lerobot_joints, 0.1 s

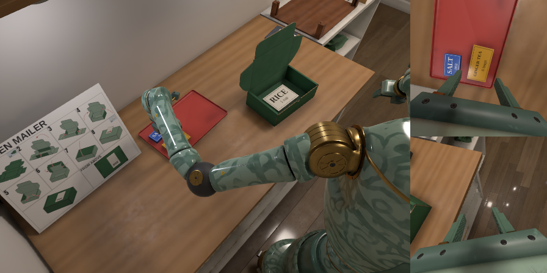R joints 27 -10 -22 113 38 -139 73, 499 -97 142, 52 -3 -86, -8 -100 -1, 60. L joints -15 59 41 78 104 -118 -25, 282 671 81, 12 -8 -99, -57 -82 0, 74. Torso joints 381. Base. Camera -364 469 989, 58 7 -81, 11 -99 0
{"right_j1.pos": 27.3, "right_j2.pos": -10.1, "right_j3.pos": -21.7, "right_j4.pos": 112.8, "right_j5.pos": 37.9, "right_j6.pos": -138.7, "right_j7.pos": 72.8, "right_grip.pos": 54, "left_j1.pos": -14.6, "left_j2.pos": 58.6, "left_j3.pos": 40.7, "left_j4.pos": 77.9, "left_j5.pos": 104.1, "left_j6.pos": -117.5, "left_j7.pos": -25.5, "left_grip.pos": 67, "t1.pos": 381.4, "forward.pos": 0.0, "left.pos": 0.0, "turn_left.pos": 0.0}

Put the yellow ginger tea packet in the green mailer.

{"right_j1.pos": 27.3, "right_j2.pos": -10.1, "right_j3.pos": -21.7, "right_j4.pos": 112.8, "right_j5.pos": 37.9, "right_j6.pos": -138.8, "right_j7.pos": 72.8, "right_grip.pos": 54, "left_j1.pos": -10.2, "left_j2.pos": 56.9, "left_j3.pos": 33.9, "left_j4.pos": 76.7, "left_j5.pos": 99.5, "left_j6.pos": -112.6, "left_j7.pos": -27.0, "left_grip.pos": 67, "t1.pos": 381.3, "forward.pos": -0.1, "left.pos": 0.1, "turn_left.pos": 0.0}
